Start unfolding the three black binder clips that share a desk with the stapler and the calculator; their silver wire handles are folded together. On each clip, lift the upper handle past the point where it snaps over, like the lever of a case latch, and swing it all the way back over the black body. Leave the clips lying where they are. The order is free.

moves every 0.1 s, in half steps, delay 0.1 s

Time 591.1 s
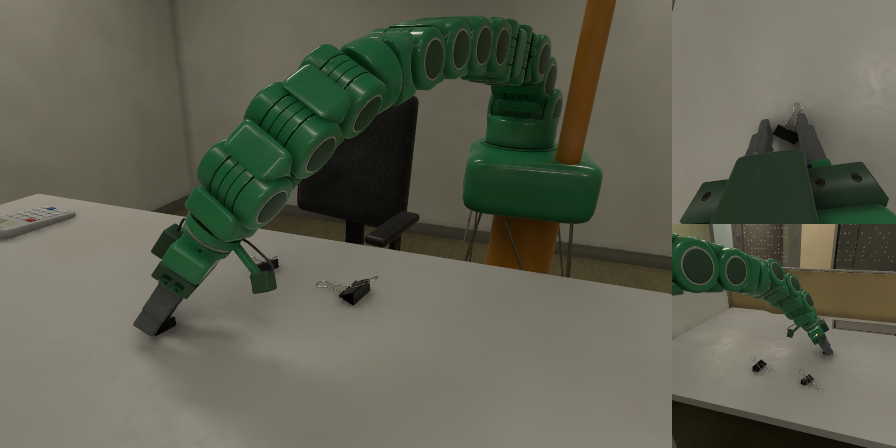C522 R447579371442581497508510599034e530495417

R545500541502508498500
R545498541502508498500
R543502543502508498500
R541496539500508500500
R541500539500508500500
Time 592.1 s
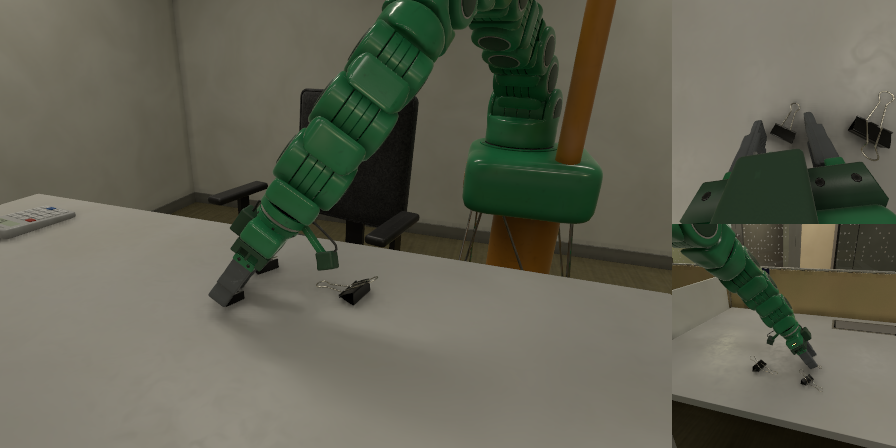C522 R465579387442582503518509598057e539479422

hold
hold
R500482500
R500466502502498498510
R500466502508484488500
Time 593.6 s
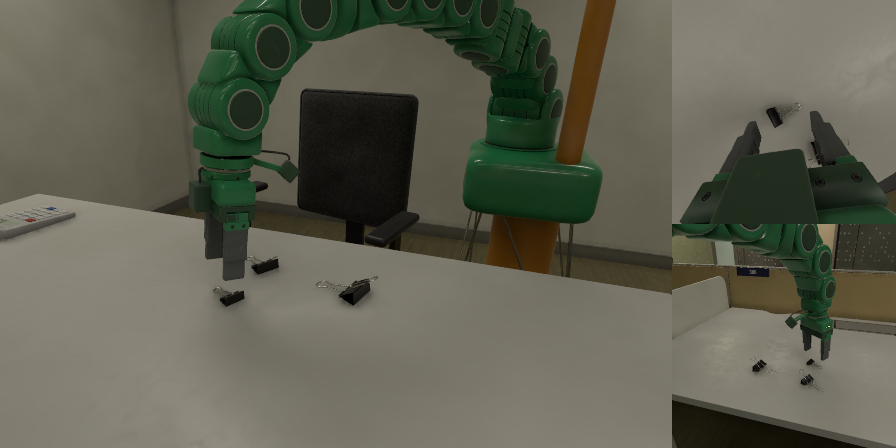C522 R465571389497600492438505578067e514479436

R498506504496460476500
R500506502496470484500
R500504502498486492500
hold
hold
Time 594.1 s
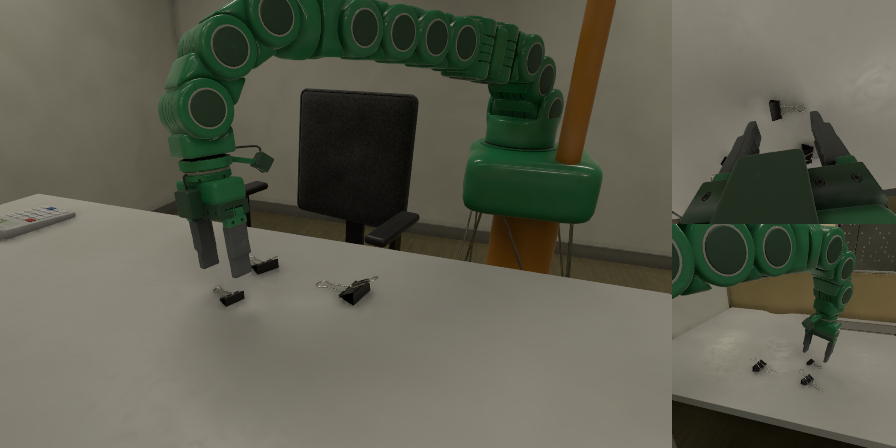C522 R465572389512599490424515563067e507489438

hold
hold
R498524496500508500500
R498546492500514500500
R500542494500512500500
R500524498
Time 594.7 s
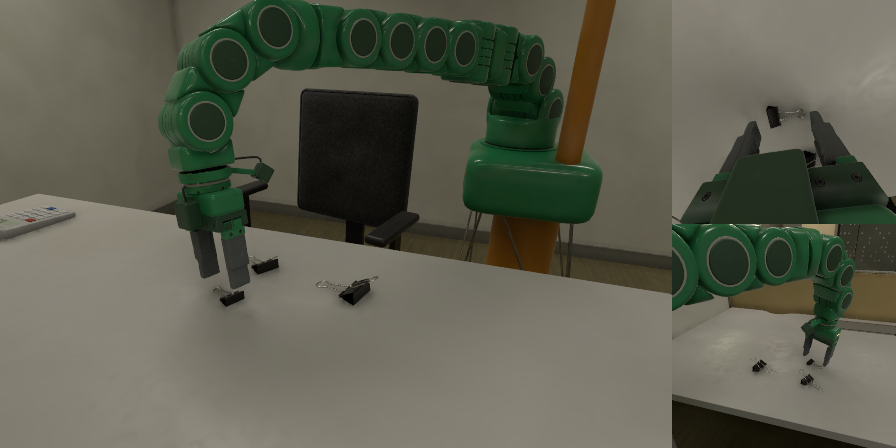C522 R464577389512599490427515567067e507493438

R500512500
R500508500
R502506500500500500479
hold
hold
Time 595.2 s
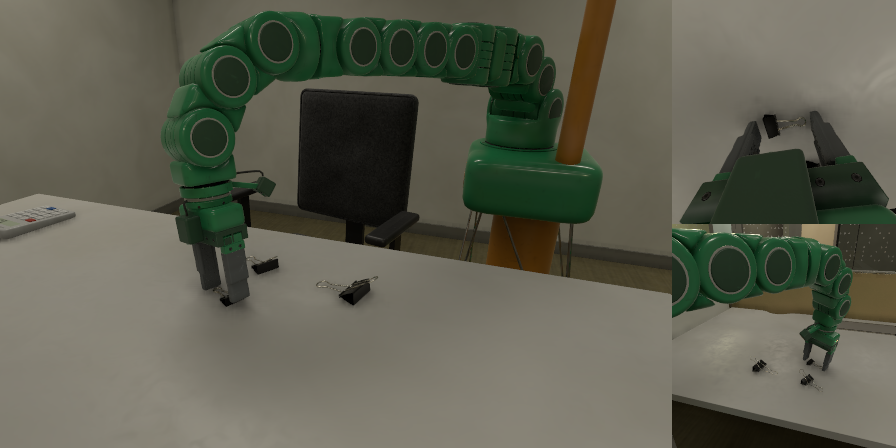C522 R464580389511599490429514569059e507495437

R504502496
hold
hold
hold
R500498500506500508500
R500494500516500518500
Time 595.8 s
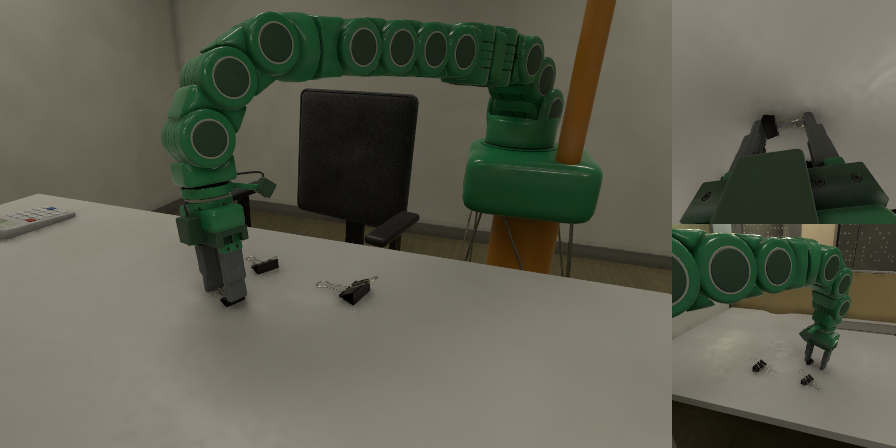C522 R464581388511599490429515568052e507495437

R502492500522500524500
R502492500525500526500
R504492498525500526500
R502494500525500526500
R502494500522500524500
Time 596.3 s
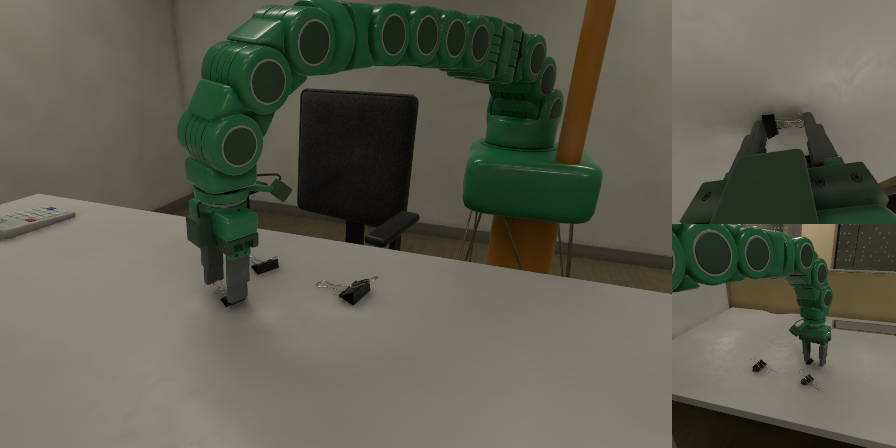C522 R464579388491599509428488569050e517491427

R504494498522500524500e549510453
R504496498522500522500
R504496496520500522500
R504498496512500514500
hold
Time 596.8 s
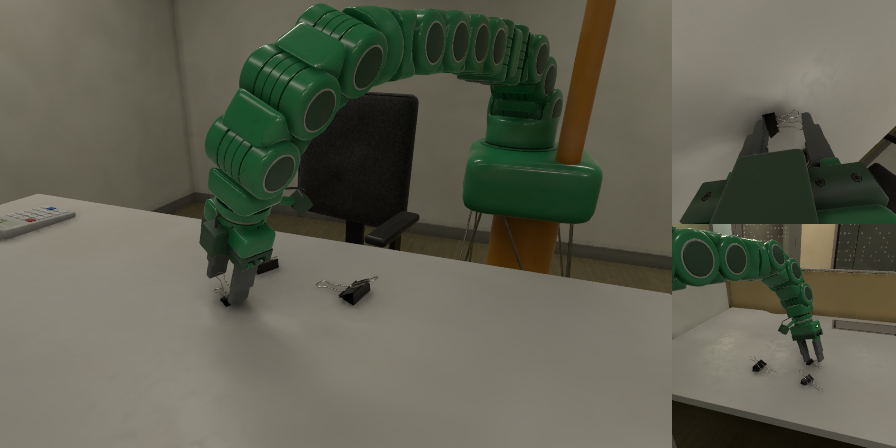C522 R465577387469591529434458562046e530495415

hold
hold
R502498500506500508500
R502496498514500514500
R502496496516500516500
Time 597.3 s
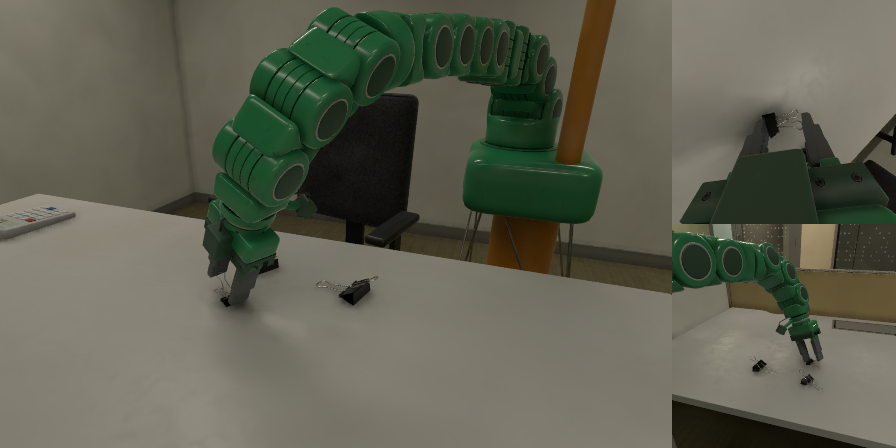C522 R466577388466588533436453561046e533497413

R502496498514500516500
hold
R502500500
hold
R500500500500500500496
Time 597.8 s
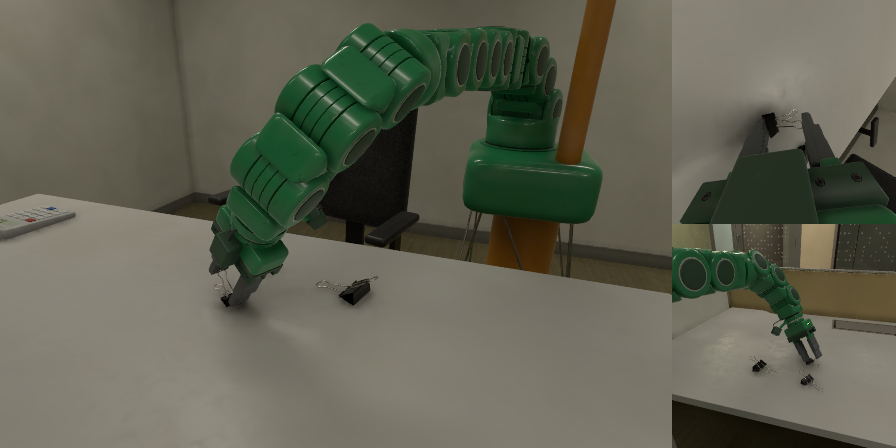C522 R466576387459582539441443557046e536501410

hold
hold
hold
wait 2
R500500500500500500503
hold
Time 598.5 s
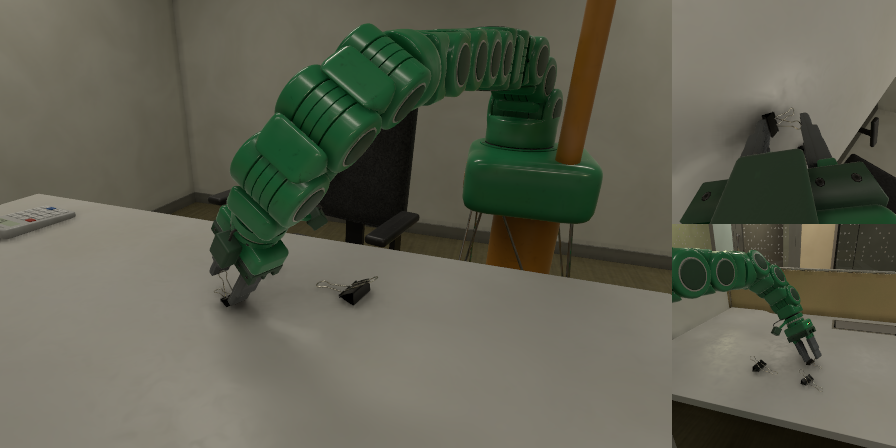C522 R466576387458582539441443557042e536501410

R500500500500500500496
hold
hold
hold
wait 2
R500500500500500500513
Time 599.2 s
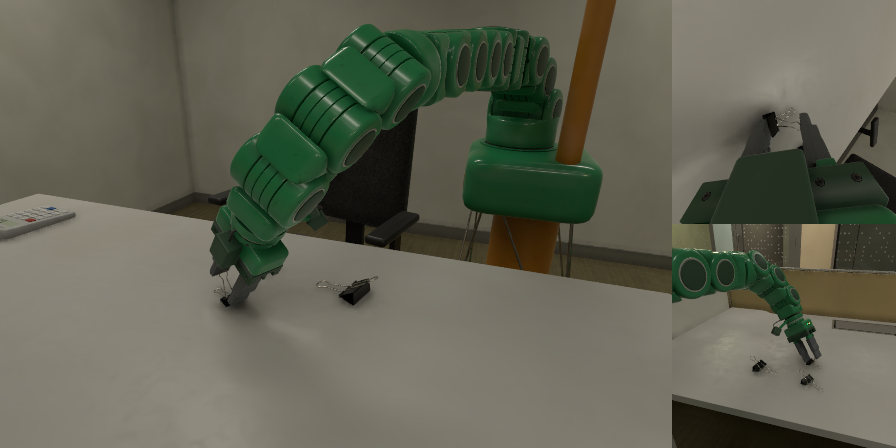C522 R466576387459582539441443557041e536501410

hold
hold
hold
R502500500494500494500
R504504498484500482500
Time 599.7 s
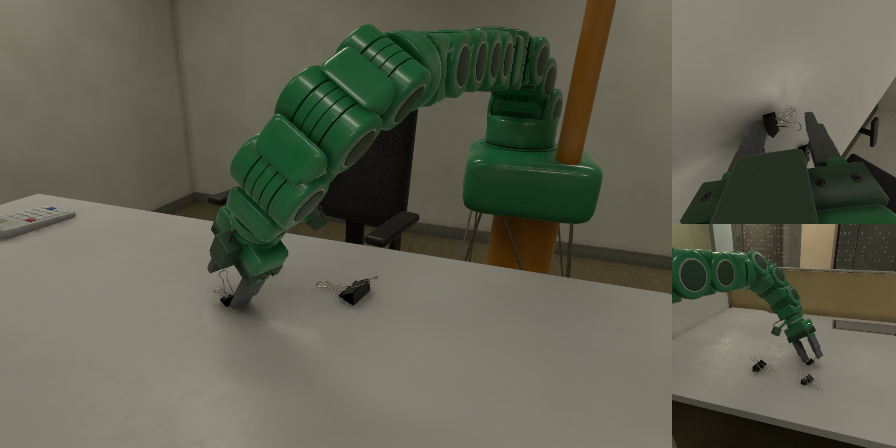C522 R466577387459582539440443557054e536501410

R504506496477500474500
R504506498475500472500
R504504498473500473500
R504502496471500473500
R504502494473500473500
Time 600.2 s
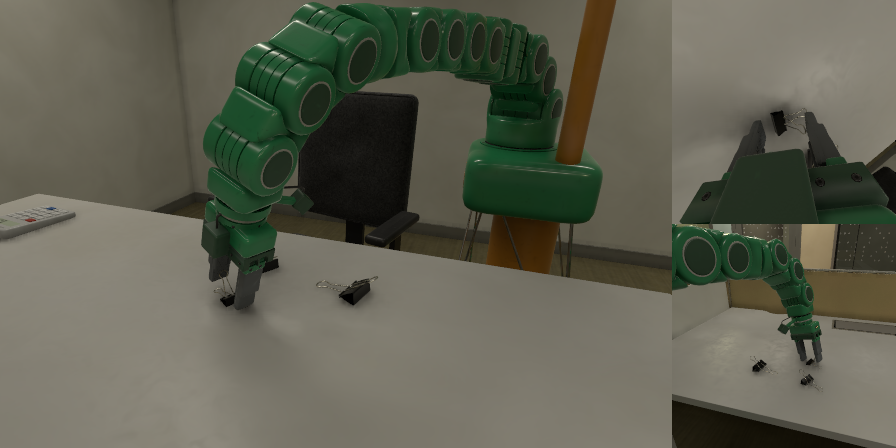C522 R467578386482597517430475567054e524492421

R506504494473500471500
R510504492473500471500
R508504496473500471500
R508502494473500473500
R512500492473500473500
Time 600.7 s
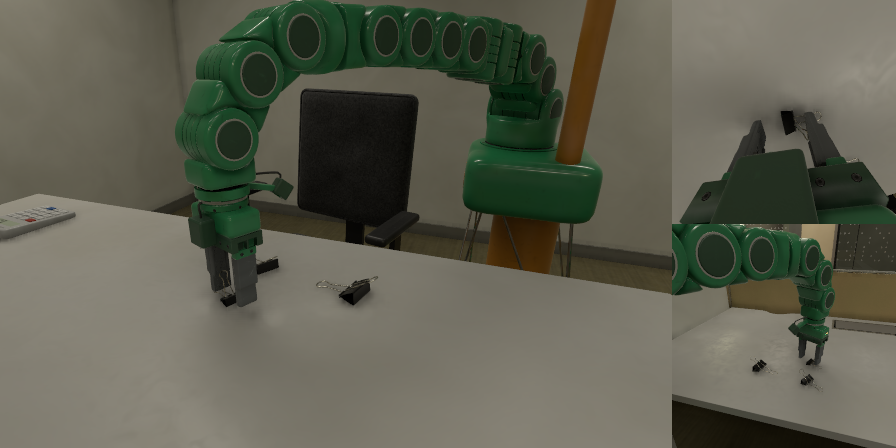C522 R469579384505600495428507569054e514491430

R510500494480500478500
R502504498492500492500
R502508498506500506500
R502510498516500518500
R502512498520500522500
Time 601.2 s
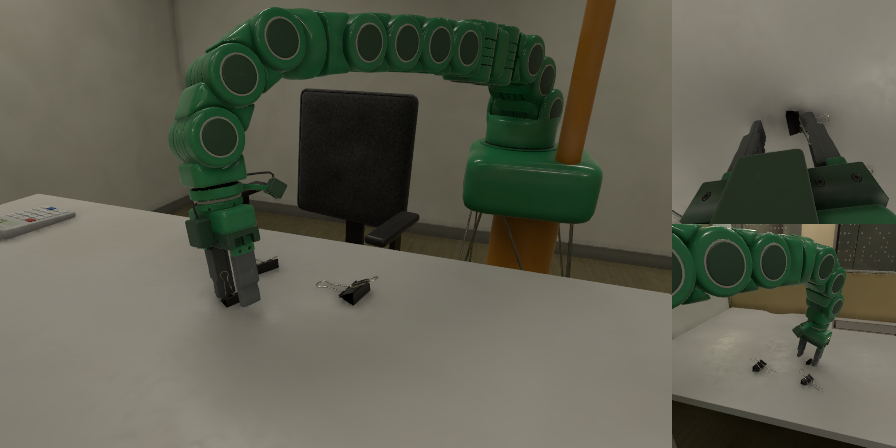C522 R470580383510599490429514569054e511493433

R502512500522500522500
R502510500518500518500
R502506500
hold
R500502502500500500500
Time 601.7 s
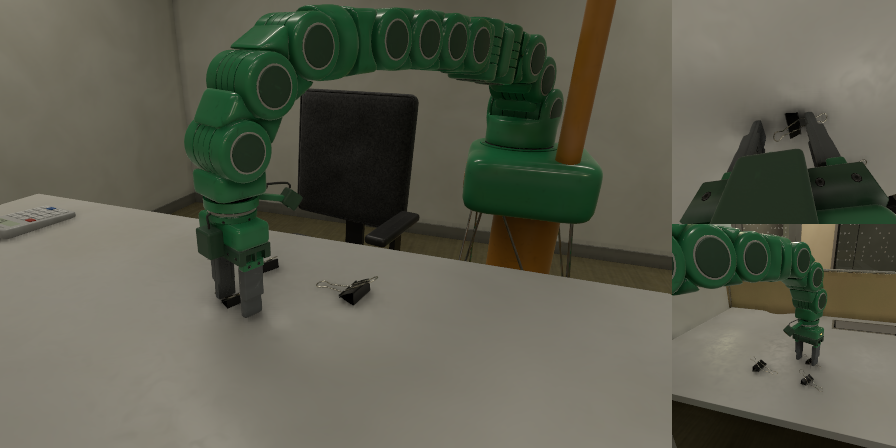C522 R470581382498600502428498569054e517493427

hold
R500486502
R500456502
R500446502500508504500
R498464502500522512500
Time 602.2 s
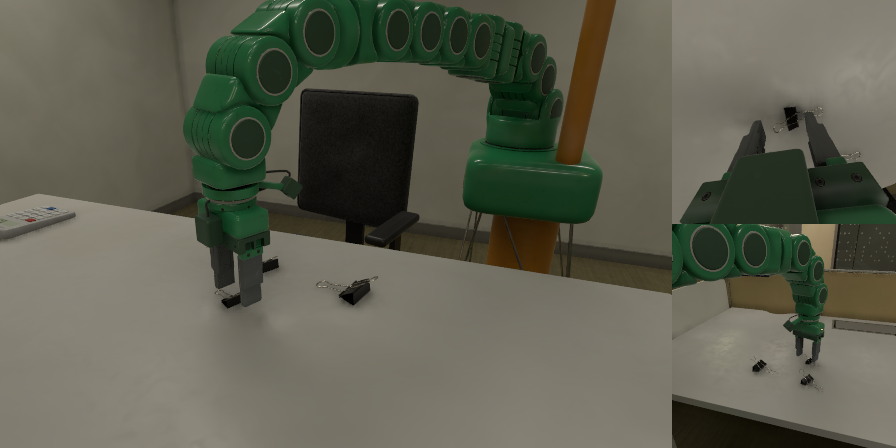C522 R470574383497600502429497571054e518487428

R496480500500534520503
R494486502498542524500
R494488504497546526500
R492486504495546528500
R490484502491544528500
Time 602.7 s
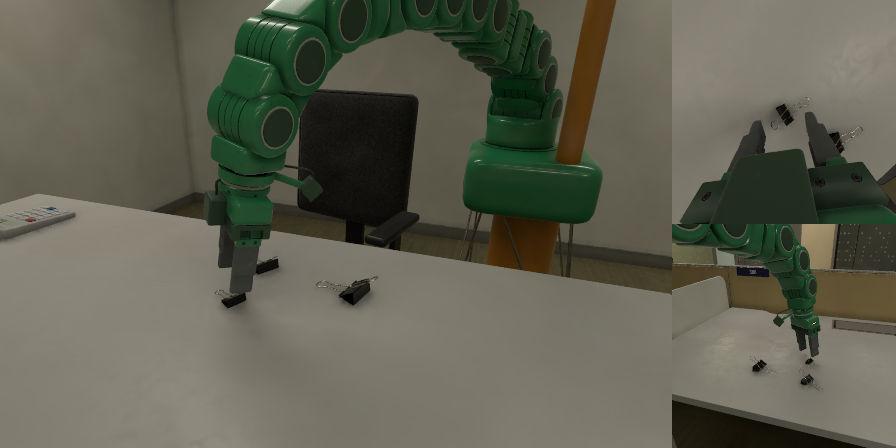C522 R468570383476597504463487592057e528476425

R492492506491544526500
R490492504489544526500
R494496504487544528500
R494496502483542528500
R496500502481540528500
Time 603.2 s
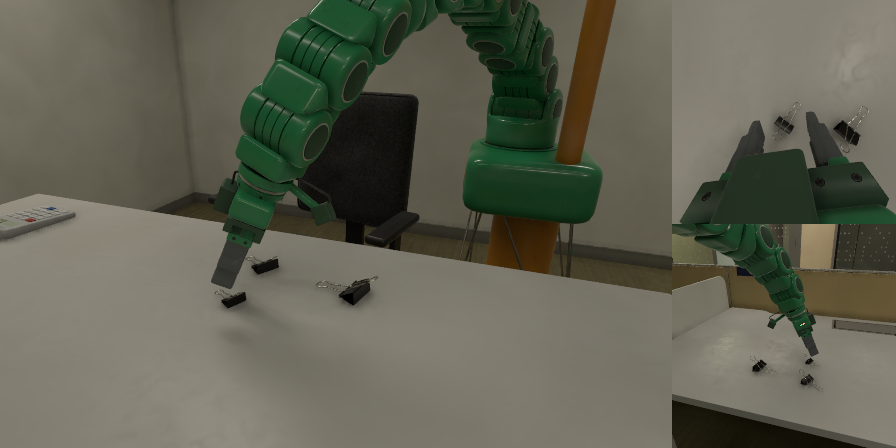C522 R466569385455589507505494600057e536473422

R494506502483536526500
R496506502484530520500
R498506504488520514500
hold
hold
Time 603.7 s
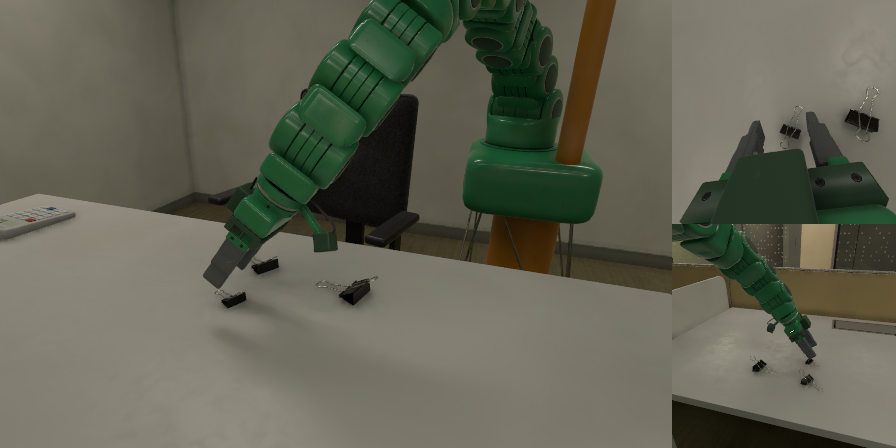C522 R466570385443581509527509596057e541475420

hold
R500500500500502500500
hold
hold
R498522500
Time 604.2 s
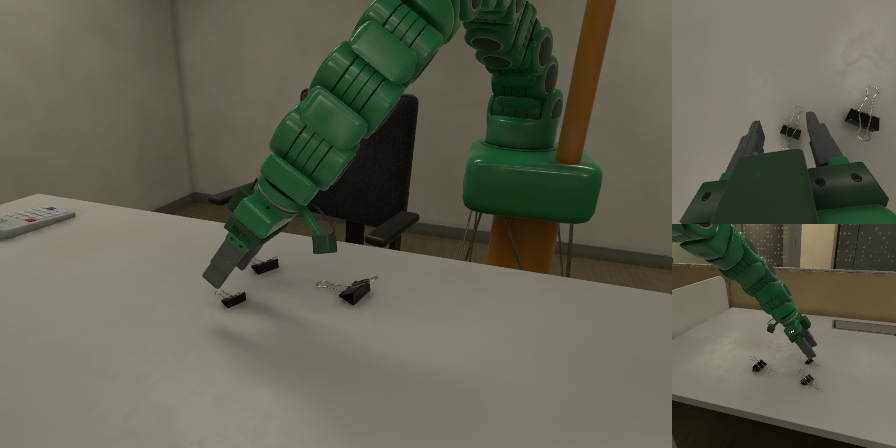C522 R466570385443581509528509596057e541476420

R498542502
R498544502e494528490
R500530498
R502516500
hold
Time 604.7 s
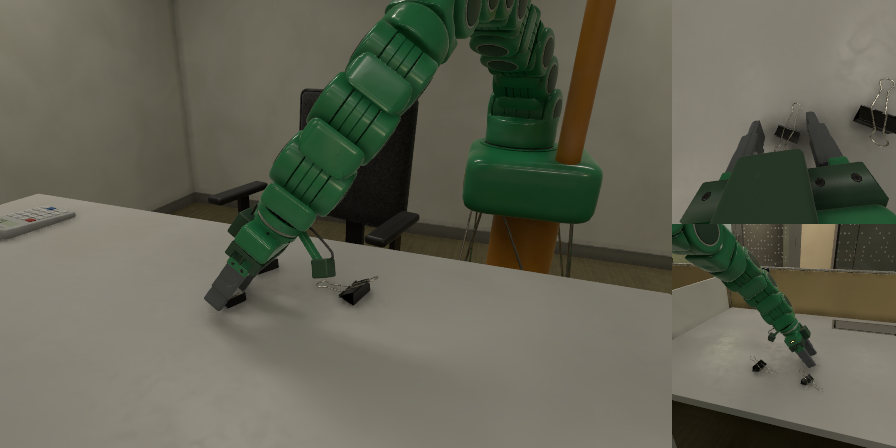C522 R465579385443582509528509596057e540482418

hold
R500498500500500500474
hold
hold
hold
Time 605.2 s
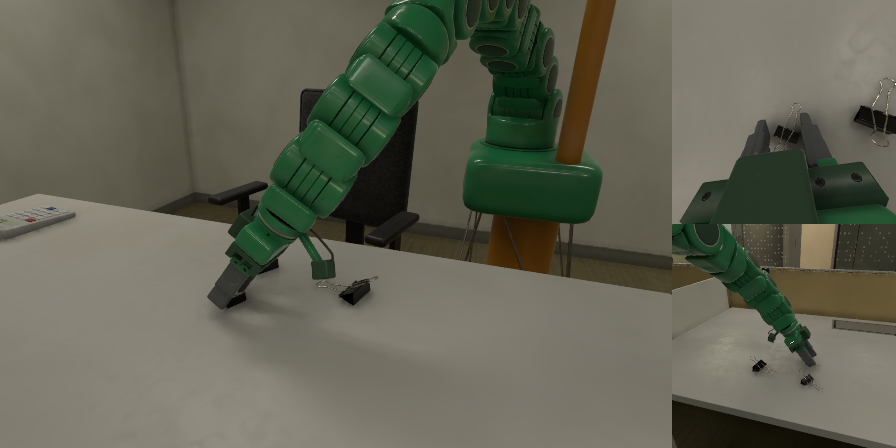C522 R465579385443582509528509596035e540482418

R500498500
hold
hold
hold
R492500492500498500500
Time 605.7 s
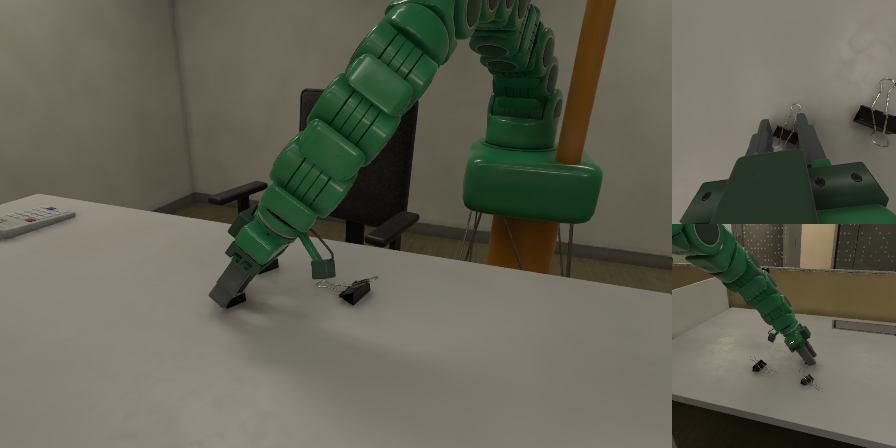C522 R465579385443581509528509596034e540482418

R480500484500496500500
R469500475500492500500
R461500467500488500500
R457500463498488500500
R455500463498488502500
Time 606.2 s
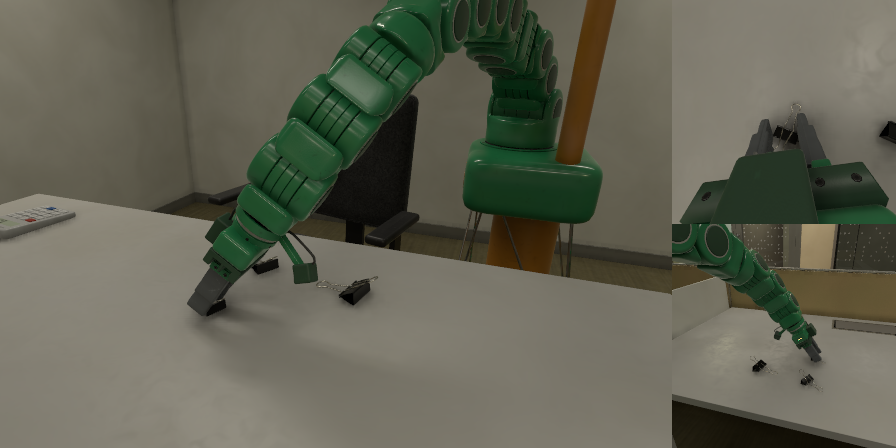C522 R457579378443582505521508597034e534489417

R455498461498488502500
R455502463500488500500
R455500463500488500500
R457498463498488502500
R465500473498490502500
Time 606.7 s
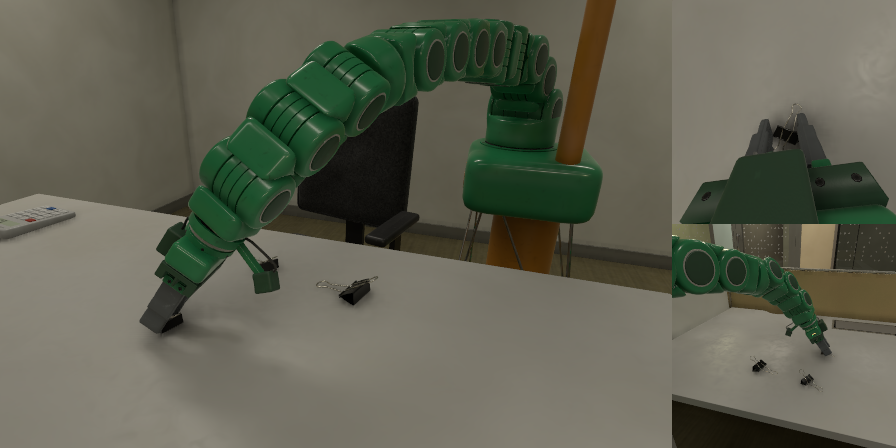C522 R445579368443582499510508599034e527503416

R476500478498492502523
R488502490
R496500496
hold
hold
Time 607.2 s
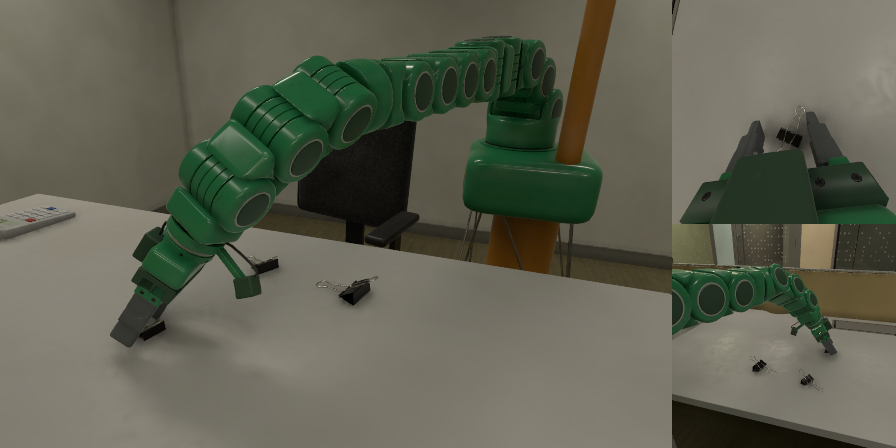C522 R442579365443582497507509599057e525510416

hold
R500468500
R502440500
R506438502494498494500
R512450506486494488537
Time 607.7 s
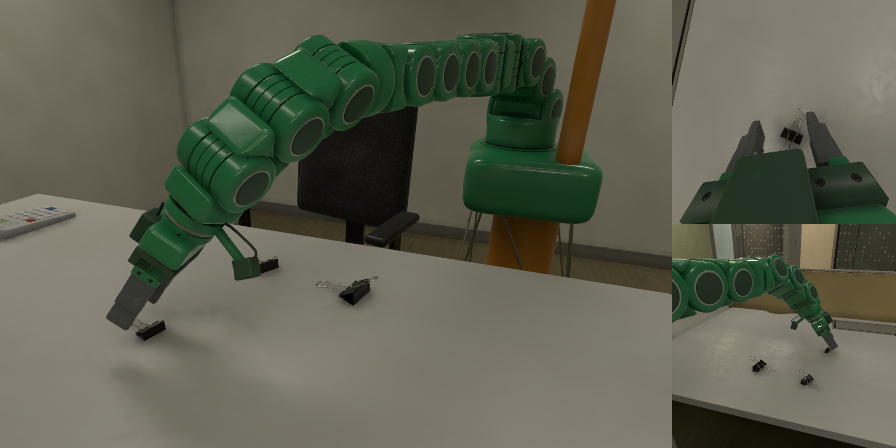C522 R442570365443582495506511599057e525501418

R518448512482494484500e479400552
R524438514480494484500e479404564
R526434515478492482500e483406564
R526428515476492480500
R522436514478492482500
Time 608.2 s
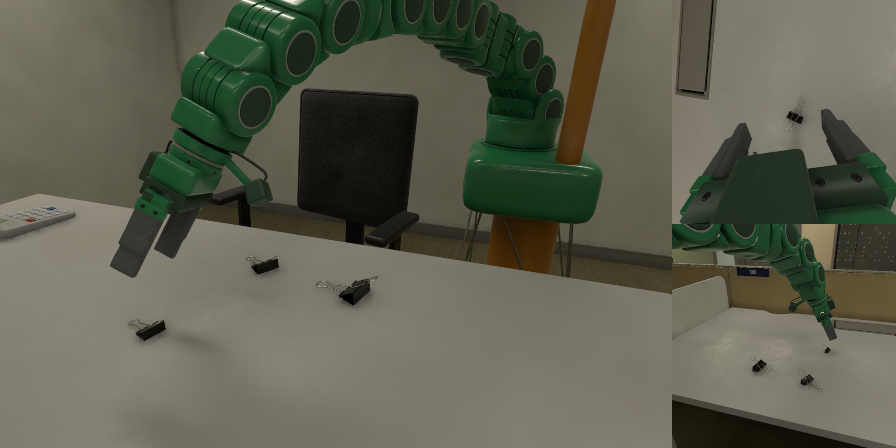C522 R448553369456586475503529596094e522474433

R516452508482494484500
R508472504488496490500
hold
hold
R500500500
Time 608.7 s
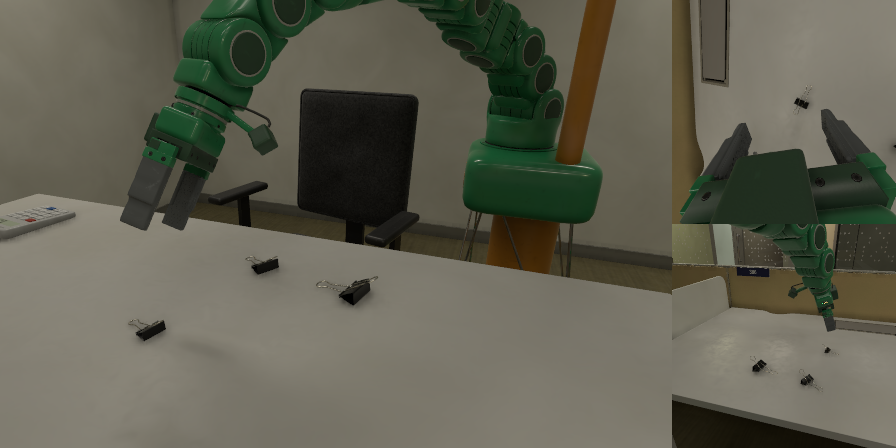C522 R451547370463586466502538593094e521467438

hold
hold
hold
hold
hold
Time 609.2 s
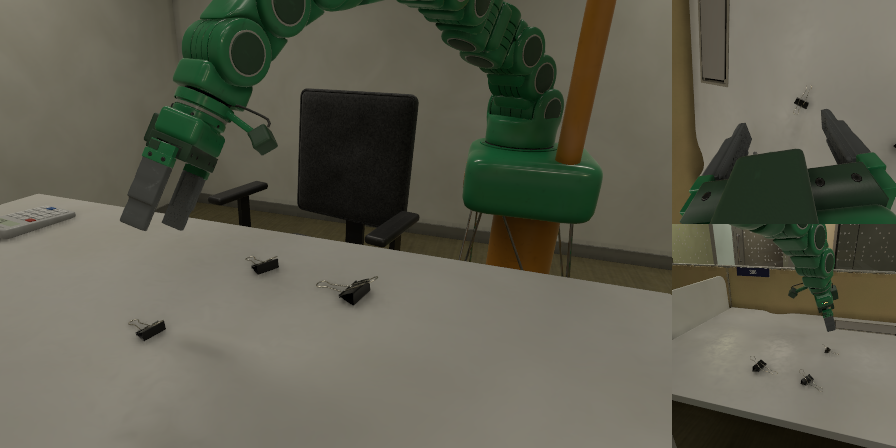C522 R450547370463586466502538593094e521467438

hold
hold
hold
hold
hold
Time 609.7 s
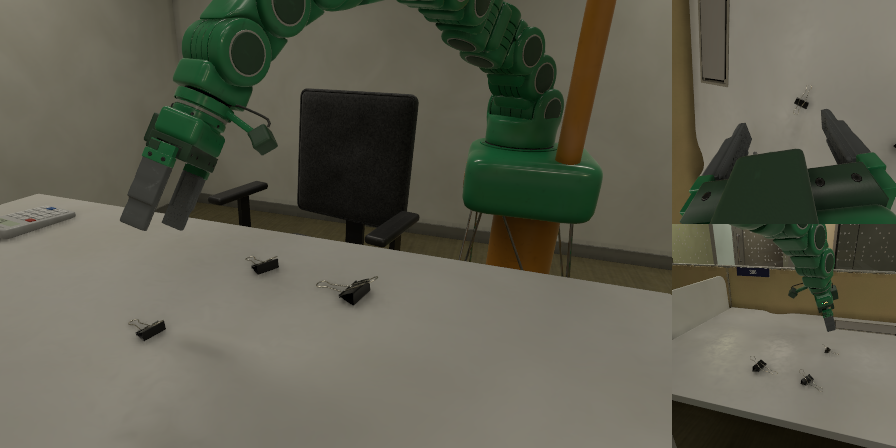C522 R450547370463586466502538593094e521467438

done
